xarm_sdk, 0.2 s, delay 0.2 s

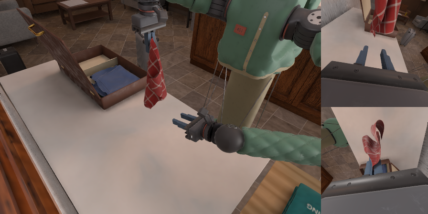R 716 -105 423, 0 0 -100, 100 -1 0, 2. L 724 71 202, 0 -95 -30, -100 0 0, 36. Base. Camera 1146 394 736, -52 -53 -67, -72 69 1
right.set_servo_cartesian([715.7, -104.7, 423.4, 179.8, 0.0, 89.7])
right.set_gripper_position(14)
left.set_servo_cartesian([724.3, 71.2, 202.1, -179.2, -72.4, -90.9])
left.set_gripper_position(282)
base.move(0.0, 0.0, 0.0)

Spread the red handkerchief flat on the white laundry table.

right.set_servo_cartesian([715.8, -104.0, 423.2, 179.8, 0.1, 89.7])
right.set_gripper_position(1)
left.set_servo_cartesian([724.1, 88.4, 200.4, -179.1, -76.1, -91.0])
left.set_gripper_position(389)
base.move(0.1, 0.0, 0.0)
